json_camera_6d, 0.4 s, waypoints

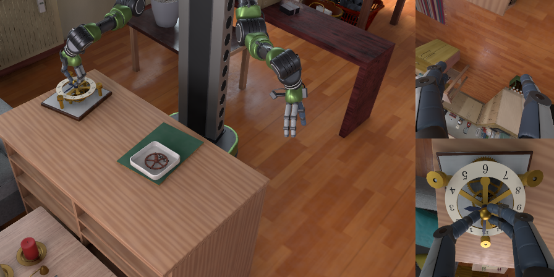R -567 -246 1993, -4 75 66, 91 30 -28, 11, tips 0 -15 144, 12 12 146, -12 12 145. L 302 -39 1585, 11 96 25, 47 -28 84, 126, tips 0 75 145, 12 -74 147, -12 -74 147. Base. Camera 2073, 4 -74 -67
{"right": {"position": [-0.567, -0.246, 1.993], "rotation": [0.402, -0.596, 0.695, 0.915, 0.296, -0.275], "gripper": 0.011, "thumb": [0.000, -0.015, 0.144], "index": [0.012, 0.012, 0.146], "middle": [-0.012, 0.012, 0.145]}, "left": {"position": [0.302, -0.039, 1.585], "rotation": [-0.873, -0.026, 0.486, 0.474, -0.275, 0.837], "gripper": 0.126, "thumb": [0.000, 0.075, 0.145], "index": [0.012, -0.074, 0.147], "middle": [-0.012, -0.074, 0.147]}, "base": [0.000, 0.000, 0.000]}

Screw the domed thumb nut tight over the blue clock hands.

{"right": {"position": [-0.567, -0.247, 1.992], "rotation": [0.676, -0.471, 0.567, 0.736, 0.480, -0.478], "gripper": 0.013, "thumb": [0.000, -0.017, 0.144], "index": [0.012, 0.014, 0.146], "middle": [-0.012, 0.014, 0.145]}, "left": {"position": [0.302, -0.039, 1.585], "rotation": [-0.873, -0.025, 0.486, 0.474, -0.274, 0.837], "gripper": 0.126, "thumb": [0.000, 0.075, 0.145], "index": [0.012, -0.074, 0.147], "middle": [-0.012, -0.074, 0.147]}, "base": [0.000, 0.001, 0.000]}
